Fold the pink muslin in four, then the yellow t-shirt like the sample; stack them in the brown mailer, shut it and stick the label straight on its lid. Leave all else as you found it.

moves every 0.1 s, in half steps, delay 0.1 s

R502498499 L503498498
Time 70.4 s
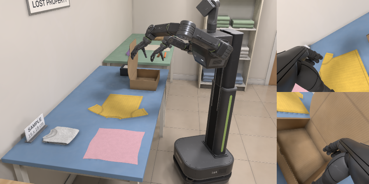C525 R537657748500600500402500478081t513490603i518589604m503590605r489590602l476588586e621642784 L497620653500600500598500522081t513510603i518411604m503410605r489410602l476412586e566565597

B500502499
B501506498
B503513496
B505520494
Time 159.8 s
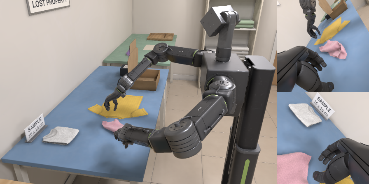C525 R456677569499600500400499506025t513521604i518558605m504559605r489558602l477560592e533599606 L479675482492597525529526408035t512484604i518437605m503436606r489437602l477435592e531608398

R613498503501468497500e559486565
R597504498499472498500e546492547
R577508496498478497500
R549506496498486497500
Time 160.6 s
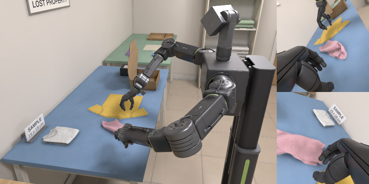C525 R479677569501600500401501484025t513521604i518558605m504559605r489558602l477560592e547596621 L479675482492597525529526408035t512484604i518437605m503436606r489437602l477435592e531608398

R499504503499494503500t500502500i500497500m500498500r500498500l500498500 L503502512497498499500t500498500i500502500m500504499r500503500l500503500
R494508506500488507500t500504500i500498500m500499500 L505506527493494497500t500496500i500504500m500506499r500505500l500505500
R489516509497482511500t501511497i500494498m500497499 L506512545488492495500r500505500l500505500
R485522509497476514500t500501500i500499500m500499500 L507518559484490496500t500496500i500504500m500504500r500505500l500505500e438456556
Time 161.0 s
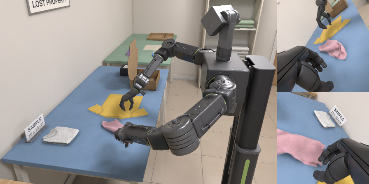C525 R478678570498600500402498480020t513524604i518556605m504557605r489556602l477559592e547597621 L479676485493597522531523408029t512482604i518440605m503441605r489440602l477438592e529607400

R483528510495472515500t500506499i500496500m500498500 L508522565483488494500t500496500i500503500r500503500e436472564
R482530513495472515500t499495502i500502501m500500501e500520504 L510526568483486494500t500499500i500501500m500499500e447504559
R482532513493472516500 L510530571484484493500t501493499i500503500m500502500e456534559
R481534511494472517500 L511534573485484495500t500499500i500501500m500501500e463550555
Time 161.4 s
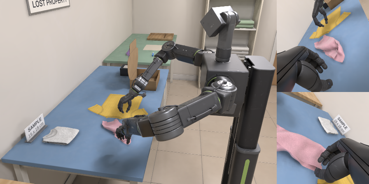C525 R474683572490599496407489464016t513526604i518554605m504556605r489556602l477558592e548600622 L481681496496599511538512408023t512479604i518443605m503443605r489444602l477442592e519602410

R481538511492472518500t500498500 L509538574488482495500t501494499i500502500m500502500e466560560
R482542513491474517500 L508544572488480495500t501487497i500506499m501504499e467558566
R484538512492478514500 L507540563491482496500t500499500i500501500m500501500
R489530509493482511500 L509534550492486498500t499506501i500498500m500499500
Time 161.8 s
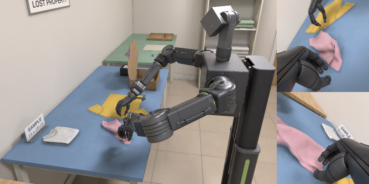C525 R470690573482598489416478450020t512523605i518556605m504556605r489556602l477558592e548607622 L482688509499600503548503412009t513469603i518448604m504446605r489444602l477442592e513611420

R495516503 L507520531i500497501
hold
R502500499
hold
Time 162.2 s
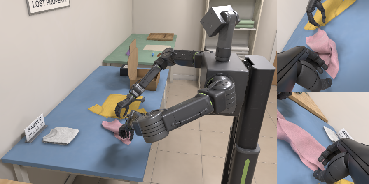C525 R469693574479597485420474445020t512523605i518556605m504556605r489556602l477558592e548611621 L483691514499600500552500415020t512477604i518445605m503444605r489444602l477442592e510616427

hold
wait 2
R501500497 L502500496
hold
hold
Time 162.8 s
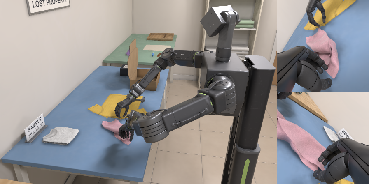C525 R468693574479597485420474446020t512523605i518556605m504556605r489556602l477558592e548611621 L483691514499600500552500415020t512477604i518445605m503444605r489444602l477442592e510617427

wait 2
R502498499503500501500 L502498499500502500500
R503498501506500499500 L502498499500504500500
R503498501511500498500 L502500499498508501500
R501498502512500497500 L500500500499512503500
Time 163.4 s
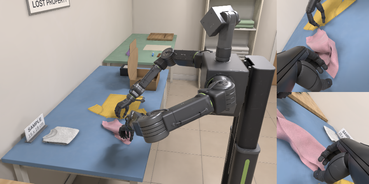C525 R468693574479597487420475445020t512523605i518556605m504556605r489556602l477558592e547611621 L483692514499600500551500414020t512477604i518445605m503444605r489444602l477442592e510616427

R501500502515502498500 L501502502499514503500
R501500502517502497500 L499502503498514504500
R502502499517502497500 L499504503498514504500
R500502500517502497500 L499504505499514505500
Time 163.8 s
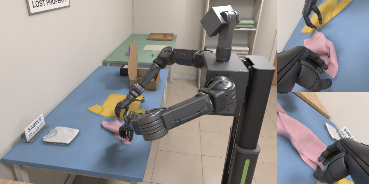C525 R468694575480598495419481444020t512523605i518556605m504556605r489556602l477558592e546608619 L482692514498600499544500410020t512477604i518445605m503444605r489444602l477442592e509615428

R500504500517502497500 L499506505499516505500
R499504498519500496500 L499508505498516504500
R497506499518500494500 L499510505499514503500
R496508498518502494500 L500512507499514503500
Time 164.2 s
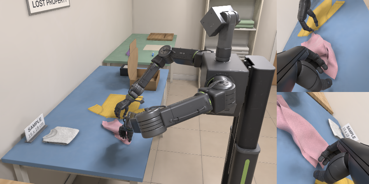C525 R468695575482598505419488443020t512523605i518556605m504556605r489556602l477558592e543606617 L482693515495600498536500407020t512477604i518445605m503444605r489444602l477442592e508614430

R496508498517502497500 L499512505498514504500
R496508498517502497500 L497514507498514504500
R495512496515500498500 L497516507499512503500
R495514496511500498500e483512480 L497520507499510503500
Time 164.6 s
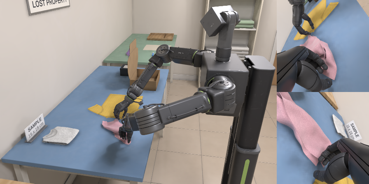C525 R467696575485598515418496443020t512523605i518556605m504556605r489556602l477558592e538603612 L481696516493600498528500404020t512477604i518445605m503444605r489444602l477442592e507613433

R493516492e489522486 L499522505
R494516494e495524491 L499522505
R497512495 L500516504
hold
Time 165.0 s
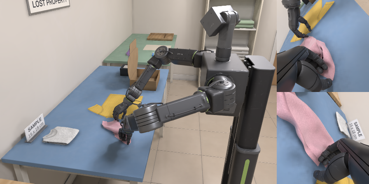C525 R466699575486597520418500443020t512523605i518556605m504556605r489556602l477558592e537606610 L480700517492600498523500403020t512477604i518445605m503444605r489444602l477442592e506614437

hold
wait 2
R502500499
R502502499 L503500498
R502502499 L503502498
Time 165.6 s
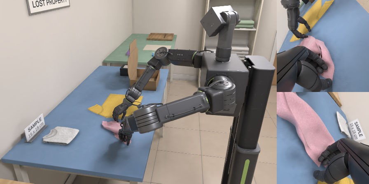C525 R465700575486597520418500443020t512523605i518556605m504556605r489556602l477558592e536607610 L480701518492600498523500403020t512477604i518445605m503444605r489444602l477442592e506615437

R503504501
L502502499
hold
Li500499500
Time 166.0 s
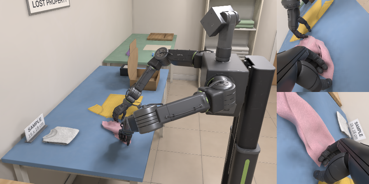C525 R465701575486597520418500443020t512523605i518556605m504556605r489556602l477558592e537607610 L480701517492600498523500403020t512477604i518445605m503444605r489444602l477442592e506615437

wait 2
Rt500505500i500495500m500495500r500494500l500495500 Lt500496500i500505500m500504500r500506500l500505500
L503502501
Rt500505500i500495500m500495500r500494500l500495500 L503504501i500505500m500504500r500506500l500505500
Rt500505500i500495500m500495500r500494500l500494500 Lt500497500i500505500m500504500r500506500l500505500
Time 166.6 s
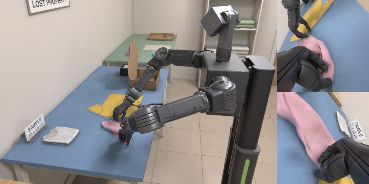C525 R465701575486597520418499443013t512526605i517552605m504552605r489552603l477555592e537608610 L480701518492600498523500403015t512475604i518448605m503447605r489448602l477446592e506615437

Rt500505500i500495500m500495500r500494500l500494500 Lt500497500i500505500m500504500r500506500l500505500
Rt500505500i500495500m500494500r500494500l500494500 Lt500497500i500505500m500504500r500506500l500505500
Rt500505500i500494500m500494500r500494499l500494500 Lt500497500i500505500m500505500r500506500l500505500
R503504501t500505500i500495500m500494500r500494499l500494500 Lt500496500i500505500m500505500r500506499l500505500
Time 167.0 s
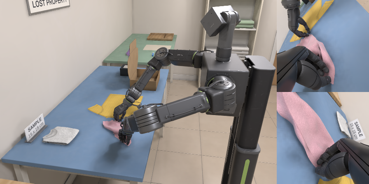C525 R465701575486597520418499443002t513532605i517547605m504546606r489545603l477548592e537608610 L480701518492600498523500403006t512471604i518454605m503452605r489455603l477452592e506615437

Rt500505500i500494499m500494500l500494499 Li500505499m500505500r500505499l500505500
Rt500506499i500494498 Lt500496500i500505498m500505500l500505500
R503502501t501507498i500495499m500498499 L502502499t500496500m500505500
Rt501514495i499492497m500496497 Lt500496500m500504500l501502500
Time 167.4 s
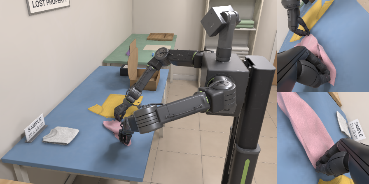C525 R465701575486597520418499443000t512534606i518542606m503540606r489539602l477540592e537608610 L480701518492600498523500403000t512468604i518460605m503458605r489462602l476458592e506615437

Rt502521491i499489495m501495496 Lt500495500i500502500
Rt503524489i499487494m501494496 Lt501494500
Rt503523490 Lt501493499
L502504499t501492497m501503498
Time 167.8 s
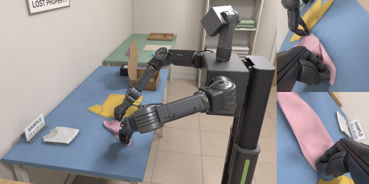C525 R465701575486597520418500443000t512538604i518542605m504540605r489539602l477540591e536607610 L480701518492600498523500403000t512466606i518458605m503461606r489462602l477460592e506615438

Ri501486494 Lt502484494i498507497m501505497
Rt504522490 Lt503478490i498511495m501507496
L502502499t503478490i498512495
Lm501507496
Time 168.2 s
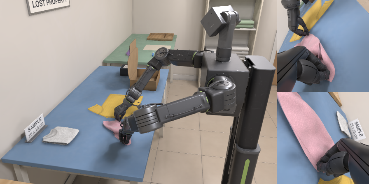C525 R465701575486597520418500443000t511538604i516543606m504540605r489539602l477540591e537608610 L480701518492600498523500403000t511463604i518459605m503461606r489462602l477460592e506615438

Li497511495
Li496508496
L503502498
hold
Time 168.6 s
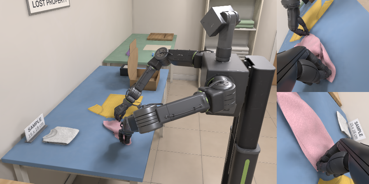C525 R465701575486597520418500443000t511539604i516543606m504540605r489539602l477540591e537607610 L480701518492600498523500403000t513461604i520461604m506461605r489462602l477460592e506615438

hold
Li497509496
hold
L502504499
hold
hold
L503502498
hold
hold
L502504499
hold
hold
L503502498
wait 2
L502504499
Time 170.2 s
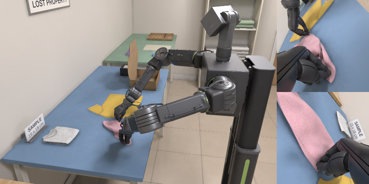C525 R465701575486597520418500443000t511539604i516543606m504540605r489539602l477540591e537607610 L480701518492600498523500403000t513460604i520461604m506461605r489462602l477460592e506615437

hold
hold
L502502499
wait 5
L503504498
hold
L502502499
hold
R504502500
L503504501
hold
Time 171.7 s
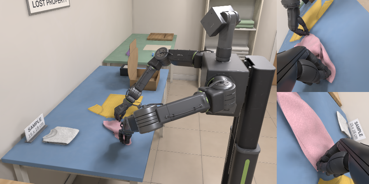C525 R465701575486597520418500443000t511539604i516543606m504540605r489539602l477540591e537608610 L480701518492600498523500403000t513460604i520461604m506461605r489462602l477460592e506615438

R504502502 L503502501
hold
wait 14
R504498500 L503500501
R507494500 L502494499
